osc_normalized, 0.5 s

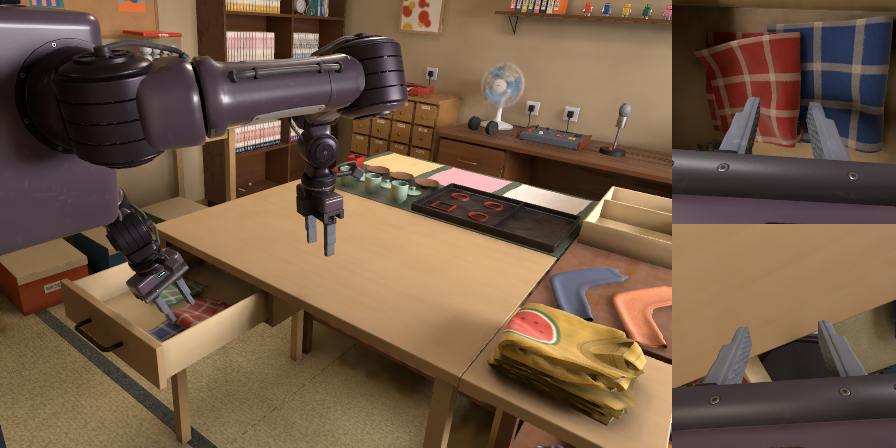R 534 -150 892, 8 -3 -100, -34 -94 0, 59. L 336 72 731, 36 -16 -92, -93 1 -37, 42. Base. Camera -202 -709 1332, 75 53 -39, 60 -80 6

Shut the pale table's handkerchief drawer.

[0.000, 0.000, 0.000, 0.000, 0.000, 0.000, -0.08, -0.001, 0.047, 0.191, -0.014, -0.084, -0.002, 0.24, 0.000, 0.000, 0.000]
